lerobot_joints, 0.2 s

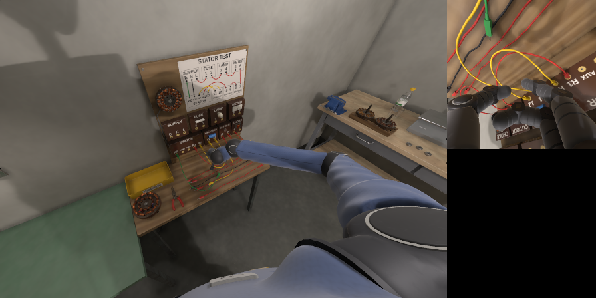R joints 42 44 -65 108 -36 -70 51, 828 -222 145, 69 -14 -71, 51 79 34, 1, tips 0 -31 169, 15 9 177, -15 -25 120. Torso joints 934. Base. Head -20 45. Camera 133 -35 931, 66 -23 -72, -34 -94 0
{"j1.pos": 41.8, "j2.pos": 43.9, "j3.pos": -65.2, "j4.pos": 107.8, "j5.pos": -35.8, "j6.pos": -70.0, "j7.pos": 50.9, "grip.pos": 0, "thumb_x.pos": 0.0, "thumb_y.pos": -31.2, "thumb_z.pos": 169.5, "index_x.pos": 15.2, "index_y.pos": 8.7, "index_z.pos": 177.1, "middle_x.pos": -15.2, "middle_y.pos": -25.1, "middle_z.pos": 119.6, "t1.pos": 934.0, "forward.pos": 0.0, "left.pos": 0.0, "turn_left.pos": 0.0, "pan.pos": -19.6, "tilt.pos": 45.4}

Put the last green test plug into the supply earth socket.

{"j1.pos": 33.8, "j2.pos": 36.8, "j3.pos": -56.5, "j4.pos": 108.3, "j5.pos": -43.1, "j6.pos": -84.7, "j7.pos": 57.3, "grip.pos": 0, "thumb_x.pos": 0.0, "thumb_y.pos": -32.2, "thumb_z.pos": 169.4, "index_x.pos": 15.2, "index_y.pos": 9.1, "index_z.pos": 177.5, "middle_x.pos": -15.2, "middle_y.pos": -25.3, "middle_z.pos": 120.0, "t1.pos": 934.0, "forward.pos": 0.1, "left.pos": -0.1, "turn_left.pos": 0.0, "pan.pos": -19.6, "tilt.pos": 45.4}
